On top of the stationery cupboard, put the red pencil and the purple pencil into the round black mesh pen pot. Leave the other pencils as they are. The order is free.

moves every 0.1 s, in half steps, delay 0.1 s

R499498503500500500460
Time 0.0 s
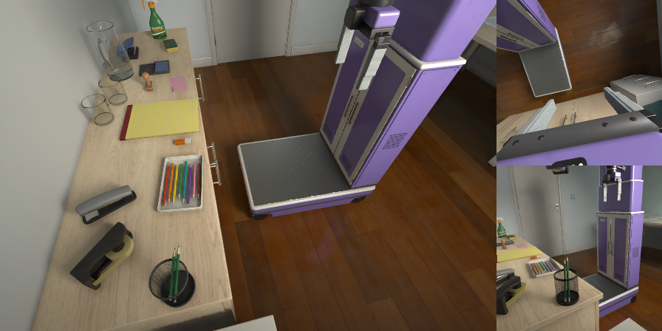C551 R563581385500600500519500402110e479524387

R487502499498506501460
R466508497496512500460
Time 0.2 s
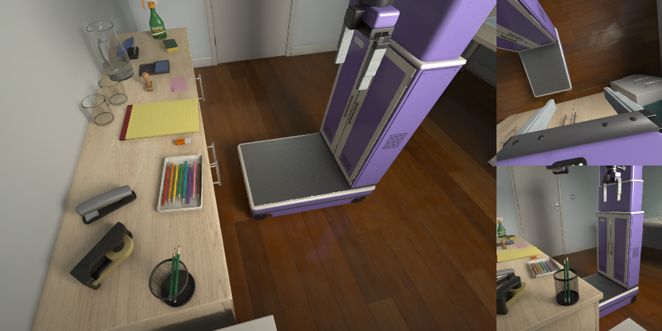C551 R562581385500600500517500401092e478524388

R439516493493522499460
R414522491492530497460
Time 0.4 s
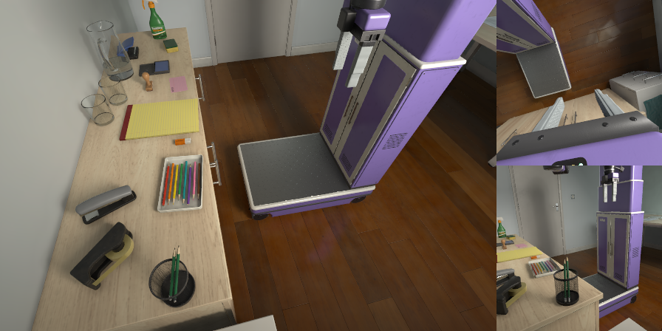C551 R555583384500600497510497401070e471525390

R401528487492536497460
R397530487490538498460e404530567
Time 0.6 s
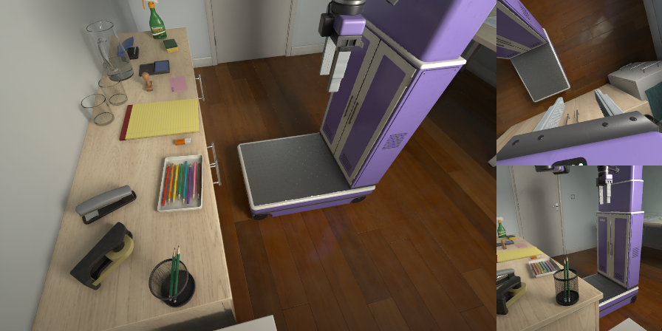C551 R545586382501600494496494400070e460528396

R397532487490538498500
R398532489490538496460
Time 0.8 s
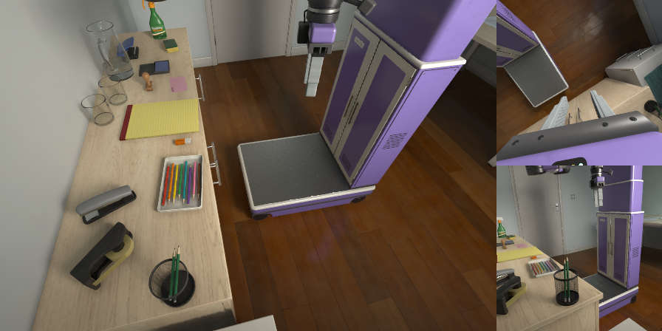C551 R533590380501600490482491402031e450531405

R399534488490536496479
R399536486491536495500
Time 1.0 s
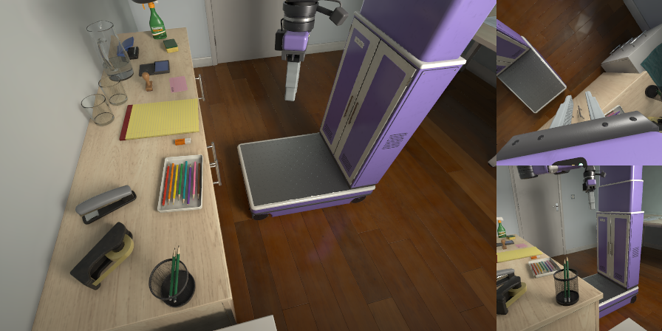C551 R522594379502599486468488406025e440534414

R399536486491538493500
R399538488491538493500e444538604
